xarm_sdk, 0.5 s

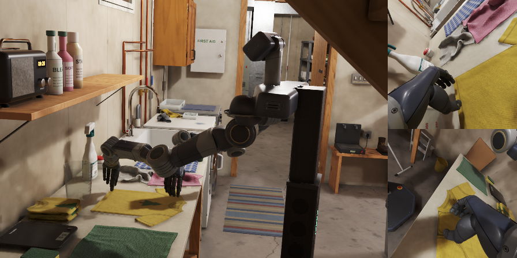R 405 -24 39, 0 -1 -100, -21 98 -1, 45, tips 15 17 124, 21 77 126, 4 77 125, -12 78 122, -27 80 109. L 686 44 41, 12 3 -99, -41 91 -2, 46, tips 15 -17 124, 21 -78 126, 4 -78 125, -12 -78 122, -27 -80 109. Base. Camera -256 1576 673, 34 -92 -20, -93 -36 4
right.set_servo_cartesian([405.3, -24.4, 39.4, -179.6, -0.1, -168.0])
right.set_gripper_position(401)
right.move_thumb(15.2, 16.6, 124.2)
right.move_index(21.0, 76.9, 125.6)
right.move_middle(4.1, 77.0, 125.2)
right.move_ring(-12.4, 78.1, 121.8)
right.move_little(-27.3, 80.3, 109.2)
left.set_servo_cartesian([686.3, 43.8, 41.4, -178.6, 6.9, -155.5])
left.set_gripper_position(408)
left.move_thumb(15.3, -16.5, 124.4)
left.move_index(21.0, -77.7, 125.6)
left.move_middle(4.2, -77.6, 125.4)
left.move_ring(-12.4, -77.9, 121.7)
left.move_little(-27.3, -80.3, 109.2)
base.move(0.0, 0.0, 0.0)

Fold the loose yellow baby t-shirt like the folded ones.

right.set_servo_cartesian([406.0, -23.8, 34.5, -179.6, 0.0, -168.0])
right.set_gripper_position(404)
right.move_thumb(15.2, 16.7, 124.4)
right.move_index(21.0, 77.1, 125.6)
right.move_middle(4.1, 76.9, 125.2)
right.move_ring(-12.4, 77.9, 121.7)
right.move_little(-27.3, 80.1, 109.2)
left.set_servo_cartesian([688.6, 42.6, 36.8, -178.5, 7.1, -155.4])
left.set_gripper_position(409)
left.move_thumb(15.3, -17.0, 124.4)
left.move_index(20.9, -77.4, 125.1)
left.move_middle(4.2, -77.7, 125.3)
left.move_ring(-12.4, -77.7, 121.6)
left.move_little(-27.1, -80.2, 109.2)
